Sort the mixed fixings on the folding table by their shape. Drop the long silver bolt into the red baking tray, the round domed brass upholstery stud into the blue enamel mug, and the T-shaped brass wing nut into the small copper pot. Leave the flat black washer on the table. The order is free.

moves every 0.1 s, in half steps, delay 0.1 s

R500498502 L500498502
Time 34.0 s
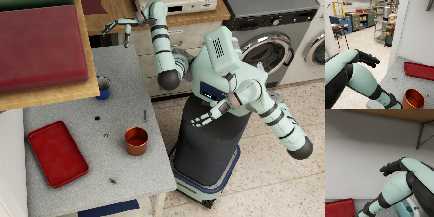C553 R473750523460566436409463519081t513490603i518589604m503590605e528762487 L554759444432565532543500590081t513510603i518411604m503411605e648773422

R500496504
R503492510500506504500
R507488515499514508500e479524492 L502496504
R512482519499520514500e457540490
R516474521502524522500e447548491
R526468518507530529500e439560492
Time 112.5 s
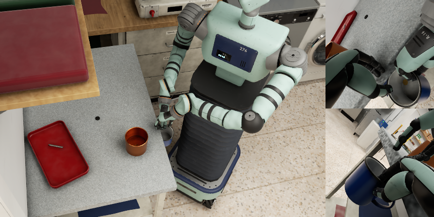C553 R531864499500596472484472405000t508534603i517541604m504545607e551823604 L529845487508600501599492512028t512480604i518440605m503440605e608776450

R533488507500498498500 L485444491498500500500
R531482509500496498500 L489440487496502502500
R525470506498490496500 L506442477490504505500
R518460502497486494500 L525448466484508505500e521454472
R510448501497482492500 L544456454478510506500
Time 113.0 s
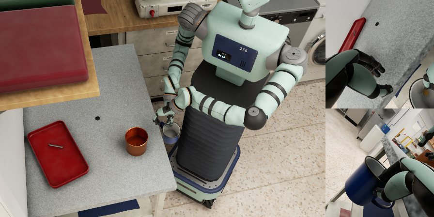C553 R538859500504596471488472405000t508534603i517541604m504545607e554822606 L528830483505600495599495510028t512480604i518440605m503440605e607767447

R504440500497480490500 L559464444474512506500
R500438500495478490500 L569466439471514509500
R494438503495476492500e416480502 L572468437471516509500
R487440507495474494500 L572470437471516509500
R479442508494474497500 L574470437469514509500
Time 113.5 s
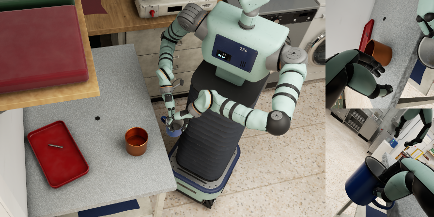C553 R538843501517594470505469405000t508534603i517542604m504545607e535818608 L544820466495595470600504496028t512480604i518440605m503440605e624757436

R473444511492474499500 L574470437469514509500
R467446515492476501500 L572470435469514507500
R458452520494482503500 L572470435469514507500e596472491
R450462525496492502500 L572470437471514509500e602472498
R443474531496506504500e489456535 L571472439471514509500e605478506
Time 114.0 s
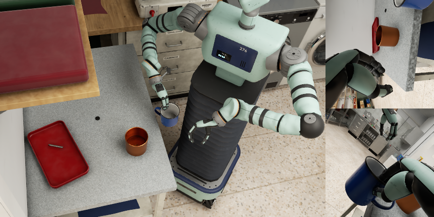C553 R528830505523592469525464410000t508534603i517542604m504545607e510803610 L563812447481581445597510480028t512480604i518440605m503440605e651751430

R435480536499518506500e510466543 L569472439471514509500e602482515
R430486541501524508500e516468545 L561476446475512508500e590484520
R426490541501528510500e522472542 L550480457478510506500
R424490541501530508500e526476538 L530488475
R422492544503528508500e527480534 L509496491496502500500
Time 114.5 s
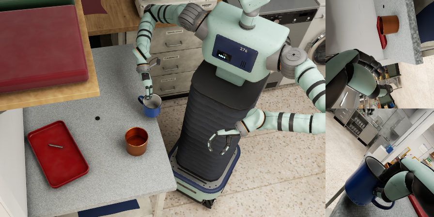C553 R508825515510593466510465407000t508533603i517542604m504545607e511792622 L579805432468565431594511466028t512480604i518441605m503440605e677746434

R422492542503528508500
R422492542503530508500
R424494543501530506500t513518492m500493497
R424496543501528506500
R424498545500528504500e519502510
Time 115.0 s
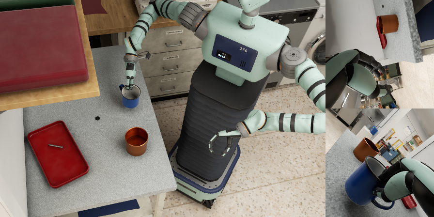C553 R486824526497594466487466407000t509533603i517542604m504545607e516787629 L579805431468564431593510466028t512480604i518441605m503440605e678745435

R424500545500528502500 L502496502
R424502543498526502500
R424502543498526502500
R430504541500526502500
R439506536500522500500
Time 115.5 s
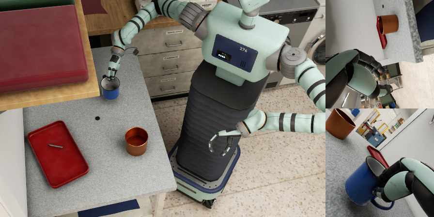C553 R464824538487594468465465413000t509533603i517542604m504545607e519786631 L579805431468564431593510466028t512480604i518441605m503440605e678745435

R458510526500516500500
R475516516500510502500
R489520509500506502500
R498522504e509520493
R502520502e509520493
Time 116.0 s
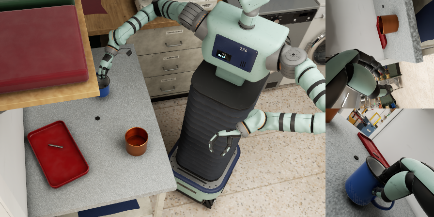C553 R455829542484594469456465417000t510533603i517542604m504545607e519788630 L579805431468564431593510466028t512480604i518441605m503440605e678745435

R502514502
R502506502
hold
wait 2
Rt506509497i499493497m500497498
Rt499500500i500499500m500499500
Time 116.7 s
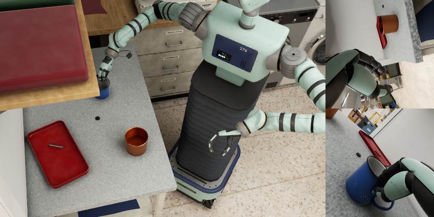C553 R455833543484594469456465417000t510533603i517542604m504545607e520791629 L579805431468564431593510466028t512480604i518441605m503440605e678745435

Rt500499500i500501500m500501500
Rt501499500i501501500m500502500
R502498500t501499500i500502500m500503500
Rt501498500i500503500m500503500
Rt502491500i500510500m500510499
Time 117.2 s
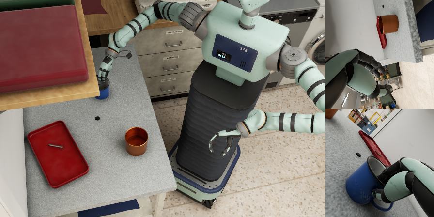C553 R455833543484594469456465417003t509530604i517544605m504548607e520791629 L579805431468564431593510466028t512480604i518441605m503440605e678745435

R502496502t503487500i500512500m500511498
Rt503491500m499508498
Rt502497500i500506500
Rt501501501
hold
hold
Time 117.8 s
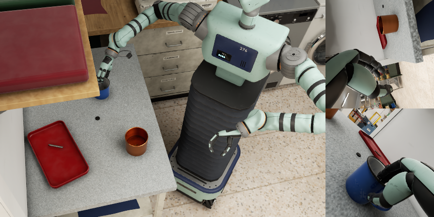C553 R455833543484594469456465417024t513520604i517557605m503558605e520791629 L579805431468564431593510466028t512480604i518441605m503440605e678745435

hold
R502478500t500497499i500503500m500503500
R504460500t500492499i500508500m500508500
R506450499498500502500t500492500
R506444499495502507500
R512444499489504513500
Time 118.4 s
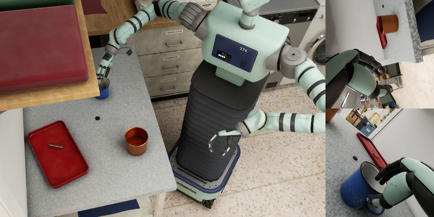C553 R455826543483593469456464417036t513515604i517563605m503564605e519788631 L579805431468564431593510466028t512480604i518441605m503440605e678745435

R518446496486504519500
R520448494482504524500
R522450494480504526500
R524452494479506528500
R521452492479506528500e555548485
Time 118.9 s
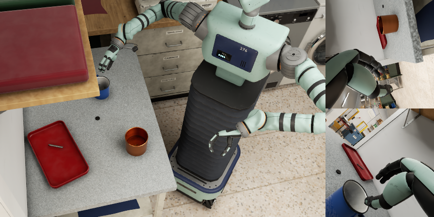C553 R459811541465584458461446425040t513513605i517565605m503566605e529792633 L579805431468564431593510466028t512480604i518441605m503440605e678745435

R521452492481504528500e549542483
R522456494481504528500e543532486
R518462494482504524500
R514468495486504517500
R508480497491502511500
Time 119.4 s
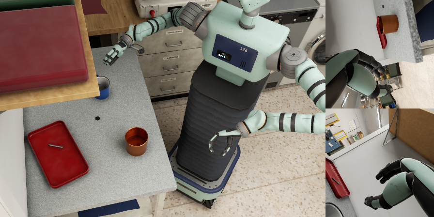C553 R464799539444563446475425439040t513513605i517565605m503566605e542803629 L579805431468564431593510466028t512480604i518441605m503440605e678745435

hold
hold
hold
hold
hold
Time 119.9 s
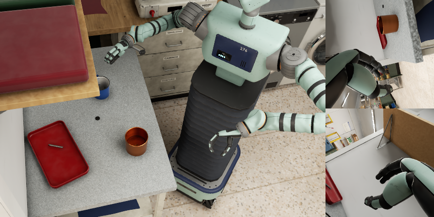C553 R464796538440558444478422442040t513513605i517565605m503566605e544804628 L579805431468564431593510466028t512480604i518441605m503440605e678745435

hold
hold
hold
hold
hold
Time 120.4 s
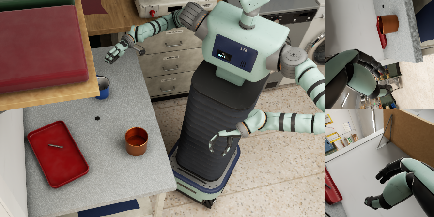C553 R464797538440558444478422442040t513513605i517565605m503566605e544804628 L579805431468564431593510466028t512480604i518441605m503440605e678745435

done
